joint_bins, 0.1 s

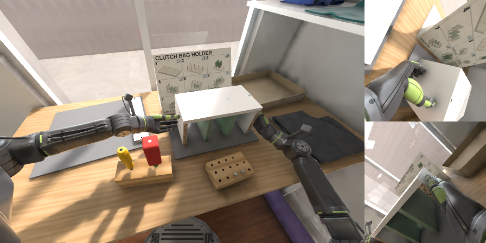R joints 2 39 1 94 126 -40 5, 502 -254 108, 20 98 2, 98 -20 4, 32, tips 55 105 73, 26 146 93, 3 157 98, -18 148 94, -40 124 83. L joints 67 50 -86 111 56 -24 154, 508 29 105, 19 -98 -4, -58 -14 80, 81, tips 14 1 124, 21 -95 125, 4 -95 125, -12 -94 122, -27 -92 108. Torso joints 358. Base. Head 0 47. Camera 102 0 526, 68 0 -73, 0 -100 0

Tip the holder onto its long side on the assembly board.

129 136 124 133 125 133 141 44 127 127 129 128 127 128 129 127 129 128 128 128 128 128 128 134 128 125 127 142 127 124 210 128 128 128 128 128 128 128 128 128 128 128 128 128 128 128 128 128 128 128 128 128
